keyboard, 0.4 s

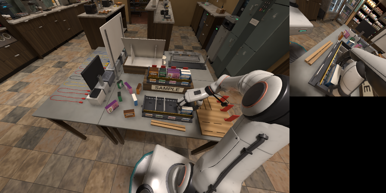R 327 637 403, -1 100 0, -99 -1 12, 88, tips 21 11 177, 34 120 178, 9 120 178, -14 59 87, -31 56 80. Base. Camera 712, 0 77 63, 100 0 0

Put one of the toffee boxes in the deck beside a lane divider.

> r23 w1 x1 ring 0 -1 4 little 0 0 2
